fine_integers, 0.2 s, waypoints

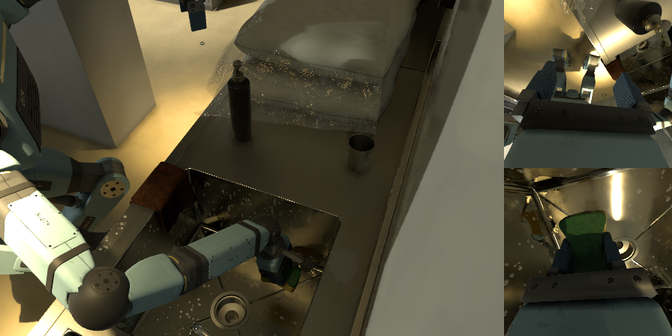R 618 -555 152, 18 -18 -97, -71 -71 0, 45. L 589 -46 622, 0 0 -100, 0 -100 0, 94. Camera 400 -1028 1144, 21 63 -75, 94 -35 -4
61819,-55498,15151,27917,-11555,3573,4489,58861,-4580,62212,-31415,-22,-6,9400

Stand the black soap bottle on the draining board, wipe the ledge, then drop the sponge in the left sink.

62383,-54854,9986,27922,-11570,3609,4201,58848,-4605,62210,-31412,-14,1,9400
